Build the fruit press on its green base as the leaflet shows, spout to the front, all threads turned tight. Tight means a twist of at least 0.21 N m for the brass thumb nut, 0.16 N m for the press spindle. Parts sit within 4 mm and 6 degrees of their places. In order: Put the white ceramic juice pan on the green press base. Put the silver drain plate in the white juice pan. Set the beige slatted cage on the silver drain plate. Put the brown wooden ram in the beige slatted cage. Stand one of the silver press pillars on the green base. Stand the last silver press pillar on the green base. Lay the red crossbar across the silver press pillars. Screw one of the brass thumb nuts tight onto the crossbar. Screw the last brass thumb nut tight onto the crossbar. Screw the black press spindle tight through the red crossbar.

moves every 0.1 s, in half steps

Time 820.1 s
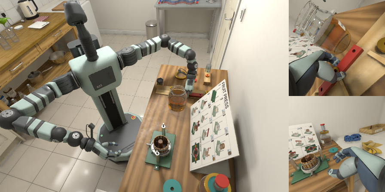C548 R448687341572557540548502412030t512518604i520561606m505561605r492534555e336637358 L553719452501600500527499596022t513479604i520444605m505445605r492468550e520652521

hold
Lm500513495
hold
hold
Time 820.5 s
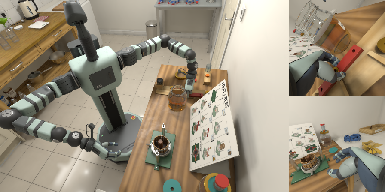C548 R448687341572557540548501412030t512518604i520561606m505561605r492534555e336637358 L553719452501600500527499596022t513479604i520444605m505445605r492469549e520652521

hold
hold
hold
L497488501
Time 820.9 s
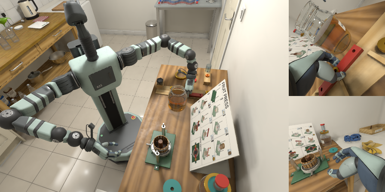C548 R448687341572557540548501412030t512518604i520561606m505561605r492534555e336637358 L553719452501600500527500596022t513479604i520444605m505445605r492469549e520652521

L497472501
L498444499500498500500
L497420501500494500500
L496404501500490500500
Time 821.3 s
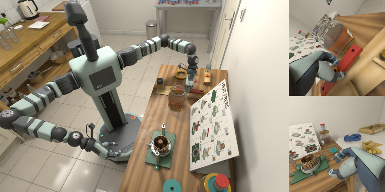C548 R448687341572557540548502412030t512518604i520561606m505561605r492534555e336637358 L553706452501600500524499597022t513479604i520443605m506444606r492469549e519652522

L496398501500486500500
L493398495500484500500
L490402486500480500500
L478420465500474500500
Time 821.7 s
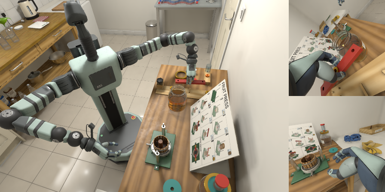C548 R448687341572557540548501412030t512518604i520561606m505561605r492534555e336637358 L552685449501600500510500600022t513478604i520443605m506444606r492469549e520650521

L465438441500468500500
L457462424500466500500
L452484413500464500500
L450496413500464500500
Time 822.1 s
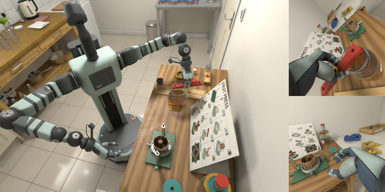C548 R448687341572557540548502412030t512518604i520561606m505561605r492534555e336637358 L542679432501600501484499599022t513478604i520443605m506444606r492469549e523647516

L451498411500462500500
L451496411500462500500e534474421
L450496413497464501500e528470406
L449500410497464501500e520452399
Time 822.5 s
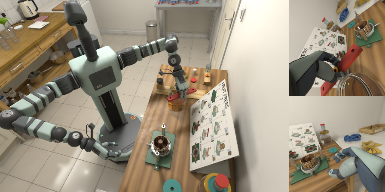C548 R448687341572557540547502412030t512518604i520561606m505561605r492534555e336636358 L532679412500600501458499591022t513478604i520443605m506444606r492469549e529641500

L449496410500462500500e508430384
L448494412500462500500e494422377
L450496413498464499500e476420375
L450496413498464499500e456416372
